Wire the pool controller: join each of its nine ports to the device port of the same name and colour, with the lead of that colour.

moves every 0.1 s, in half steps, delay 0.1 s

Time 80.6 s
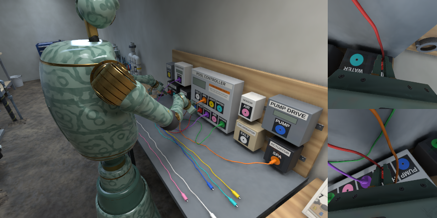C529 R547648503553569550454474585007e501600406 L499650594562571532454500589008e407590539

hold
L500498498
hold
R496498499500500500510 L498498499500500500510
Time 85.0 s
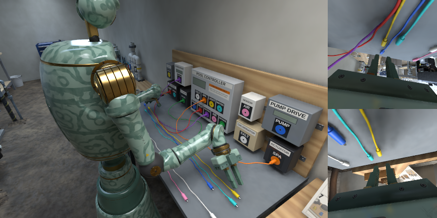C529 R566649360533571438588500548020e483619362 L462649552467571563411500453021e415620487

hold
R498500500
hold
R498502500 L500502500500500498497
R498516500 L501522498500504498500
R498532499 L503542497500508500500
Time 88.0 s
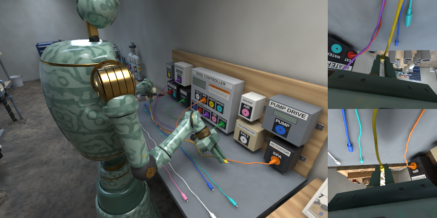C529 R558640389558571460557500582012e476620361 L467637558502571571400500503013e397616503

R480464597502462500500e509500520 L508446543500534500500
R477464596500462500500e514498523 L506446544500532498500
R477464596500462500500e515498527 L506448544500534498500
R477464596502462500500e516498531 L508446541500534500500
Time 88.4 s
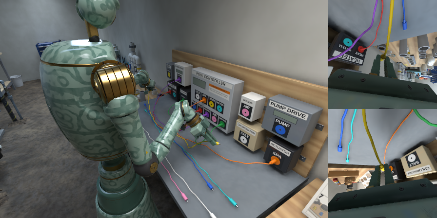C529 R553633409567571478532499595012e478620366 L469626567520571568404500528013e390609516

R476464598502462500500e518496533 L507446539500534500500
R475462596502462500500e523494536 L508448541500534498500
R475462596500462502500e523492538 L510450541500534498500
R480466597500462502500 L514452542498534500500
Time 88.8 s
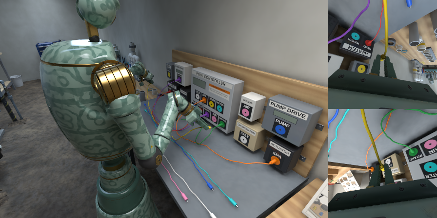C529 R548625430571570497505499600012e481619373 L470615575536571561414500551013e383597527

R488470597502462500500 L520458542498534500500
R500476597502462500500 L529466546500534500500
R514482593502464500500e555476532 L540472548500534498500
R529492586502470501500e564470526 L546480547500532498500
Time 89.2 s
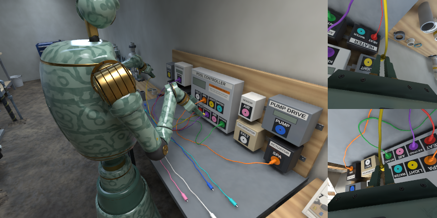C529 R545618450569570517477499597012e488616382 L475606584550571550430500571013e381586536

R542500574502474501500 L552492545500530498500
R548506565502478500500 L555502542500526500500
R551510558502480500500 L556508538500522500500
R543508541500486500500 L543508527500516500500
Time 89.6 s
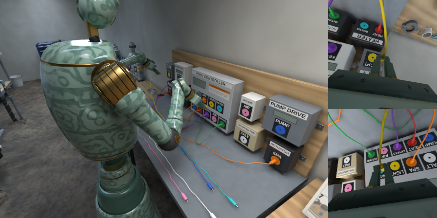C529 R553618467564570530459499591012e500610387 L485604594560571537447501585013e390581542

R525504519 L523506511
L506502501502502500500
hold
hold
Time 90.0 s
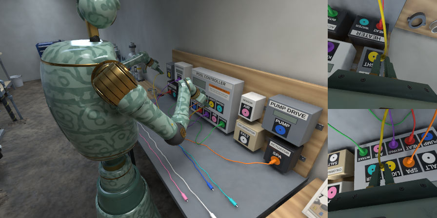C529 R558619473562571534453499588012e505606389 L491605598563571533453500588013e397582543

hold
hold
L500500498
hold
L500500498
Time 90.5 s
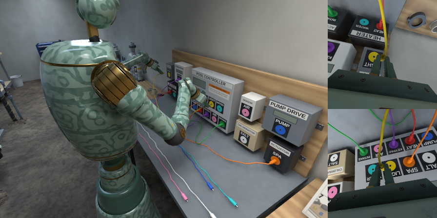C529 R558619473562570534453499588012e505606389 L492605598563570534453500588013e397582543

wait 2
R499506515 L513506493
R501514529 L528514487
R502518534 L536516485
R503516532 L534514488
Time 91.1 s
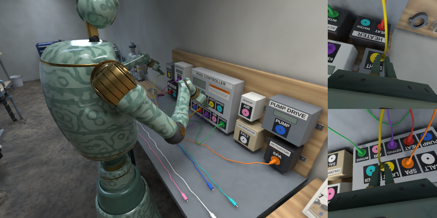C529 R558620475562570534453499588012e505605391 L493606597563570533453500588013e399584542

R509508522 L527508494500500500500
R514502515502498501500 L523504501
R517500510e515486505 L520500508
R518498508500500500500e516484507 L520500508
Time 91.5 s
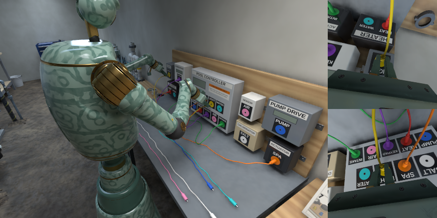C529 R560623481562571534453498588012e506603395 L500609596563571533453500588013e405586542

R516498508 L521500509
R519500512 L523500511
L523500511
hold
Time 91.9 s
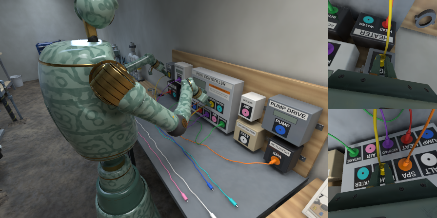C529 R563623482562571533453499588013e508600397 L502609597561572533453500588013e409585542

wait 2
L518502508
hold
L518502508
L509500502
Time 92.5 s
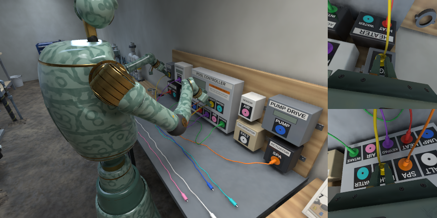C529 R563623482561572533453499588012e508600397 L503609597561572533453500588013e410585542

L497500497
hold
L499500496
hold
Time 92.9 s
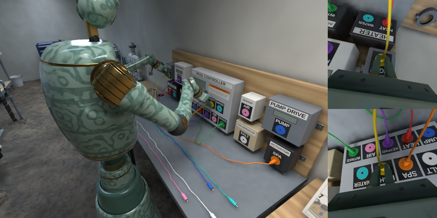C529 R564623483562571533454499589013e508600397 L503609597562570534452500588013e408585542

hold
L501500498
R509500504502500500510 L501500498498502500510
R507500504502498500507 L501500498498502500507
R502502501 L500502498
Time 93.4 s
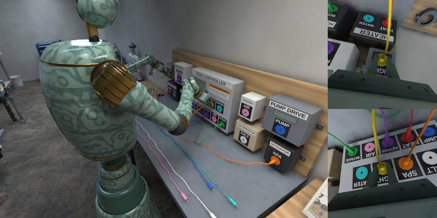C529 R565623483562571534454498589022e509600397 L503609597563571533453500588023e408585542

R486502491 L486504493
R471506482 L474506488
R462510480 L470508485
R465508484 L472508484
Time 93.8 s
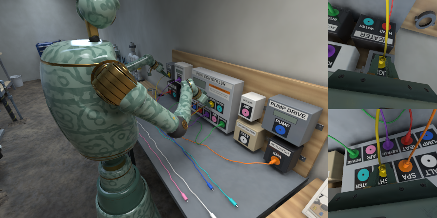C529 R562624482561571534453498588020e508602395 L500610596563571533453501588020e405586542

R479506491 L481506490
R493502496
hold
R502500500500502500490 L502498500500500500490
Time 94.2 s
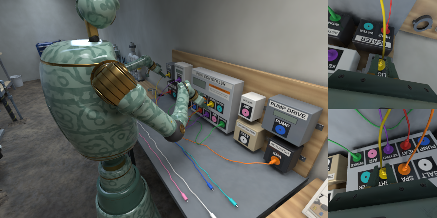C529 R557625479562571535453498588020e505605393 L496611594563571533453501588020e400586541

R500498500
hold
hold
L500500500
R507500503 L505500503
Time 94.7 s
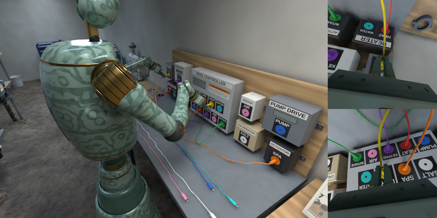C529 R557625480562571534453498588009e505605393 L497611594563571533453501588009e400586541

R512500505 L512500505
R516500508 L516500507
R516498508 L516498507
R519498510 L519498510
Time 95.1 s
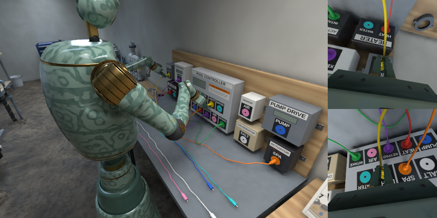C529 R559625480562571534453498588009e505604394 L498611594562571533453501588009e402586541

R523498511 L524498513
R526498512 L523500511
hold
hold
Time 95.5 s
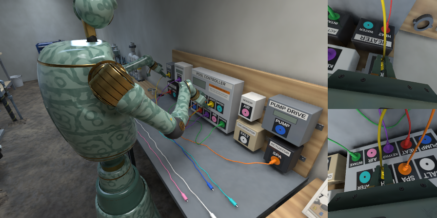C529 R559625481561572533453498588009e506603396 L498611595562572532453500588009e404586541

R523498511503498495491 L523500511501500498491
hold
R526498512
hold
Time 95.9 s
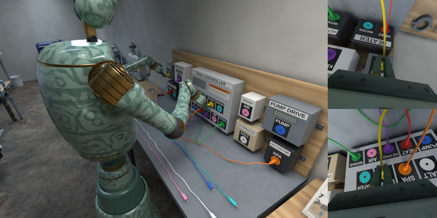C529 R559625481561572534453498588007e506603395 L498611595561573532453500588008e405586542

R523498511 L523500511
R510498506 L509500504
R498498499e499506488 L498498499
R495498497 L495498497
L497498497501500498500
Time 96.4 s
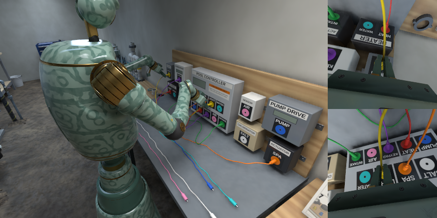C529 R559625480562571534453498588007e506604394 L498611595562572532453500588007e402585542

hold
hold
R496498499500500500510 L497498497500500500510
R496498499500500500508 L497498497500500500508
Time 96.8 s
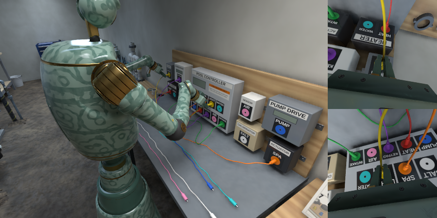C529 R559625480562570534453498588007e506604394 L498611595562571533453500588007e401586541

hold
hold
R497496497500502500509 L498494499500500500509
R483472488500506500500 L482474492500494500500
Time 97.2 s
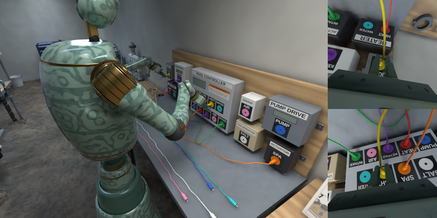C529 R558625480562570534453498588015e506604394 L498611594562571533453500588015e401586541

R470446476500510500496 L462452480500486500500
R472442451500522500500 L447450467500476500500e449486500
R482456424498532500500 L441458459500470500496
R488472404498538500500 L442474454500466500500
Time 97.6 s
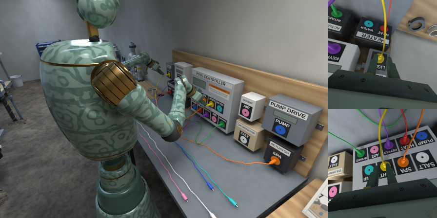C529 R554617475565571529460498592021e501607395 L491604590559571539445500583024e394583542

R487482392500540498500e449532483 L443488452500462500500
R485492386500542498500e449532477 L447502451500460502500
R488502381498542500500e448528473 L452510452500460502500
R495514382498542500500e451524468 L456518455500462500500
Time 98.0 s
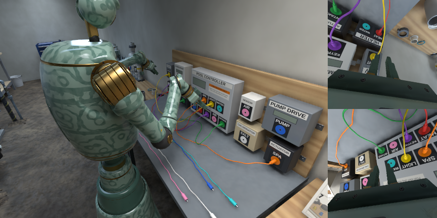C529 R551613454570570511487498599021e490613391 L479601580547571553425500566020e385583540

R499524381498542500500e456522461 L461526456500462500500
R503534382498542500500e463520455 L465536455500462502500
R507538383498540500500e468518450 L471544457500460502500
R508542385498538499500e472514449 L476552458500460502500
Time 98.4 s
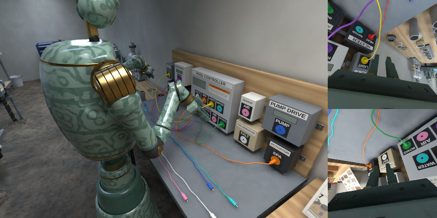C529 R550617430570571490516498599021e481618383 L471606571531571563410501543020e385589535

R508544385498538500500e473512449 L480558458500462502500
R508542387498538500500e476508452 L482562459500462502500
R511542389498538500500e479504456 L484564461500462500500
R511544391498538500500e484502459 L486564458502462500500
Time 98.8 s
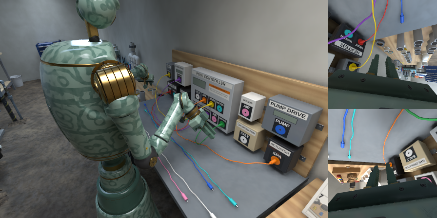C529 R553626406564571472542498591021e476620372 L466618563512571569401500517020e391602525

R513544392498536500500 L484566457502462501500
R515544392498536500500 L482564457500462502500
R514546394498538500500 L482562457500462502500
R514546394500538500500e504498472 L481560455500464500500
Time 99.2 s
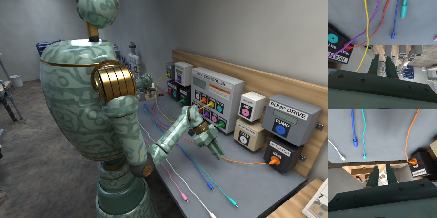C529 R556636383554571455564499577021e473621364 L463631555492571570401500488020e398613510

R514546394500538500500e510496471 L479560454500464500500
R514546394500538500500e512494474 L476558452500462500500e527524422
R510542403498534500500e514494480 L477552456500464500500e528520419
R507526441500522500500 L485532471500478500500e518512446
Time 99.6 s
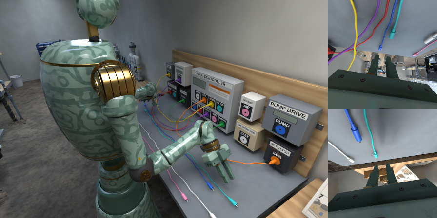C529 R559646360539571442583500556021e474620358 L458644545473571565408500461020e404619495

R501508479500508500500 L493512489e508504480
hold
hold
hold
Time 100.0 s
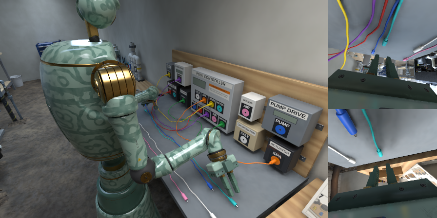C529 R560649352533571438588500547021e476620357 L456648542467571562412500452020e406621488

hold
hold
L498498500
hold
hold
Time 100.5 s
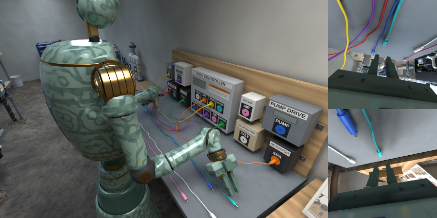C529 R560649352533571438588500547021e476620357 L457648542467571562412500453020e406621488

hold
R500514500500498500500 L501518498500502500497
R500528498 L503536495500504502500
R500532498500498500500 L505542495
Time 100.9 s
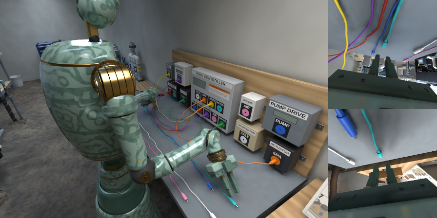C529 R560651353534571438588500548021e476620356 L457651542467571562411500454017e405621488

R500530498500498500500 L503536495500502500500
R500526500500498500500 L501530498
R500522500 L498524499
R500520498 L496516499
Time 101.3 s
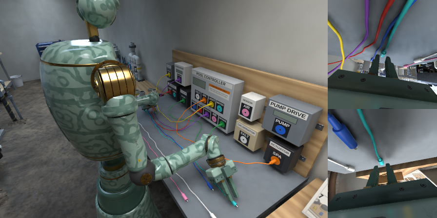C529 R560657352535571439587500549021e475619355 L457658541467571563411499455017e405620489

R500518498 L495512497e490498509
R498518500 L495512497
R499516502 L498512499
L500508500
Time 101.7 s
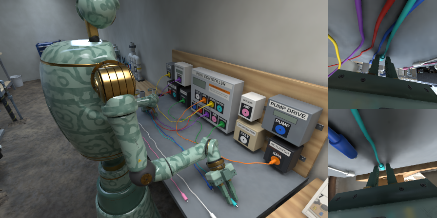C529 R560661352535571438587500549020e476619354 L456661540468571563411500455017e403620491

R500506500 L500504500
hold
R500506500500498502480 L500504500500500500483
hold
hold
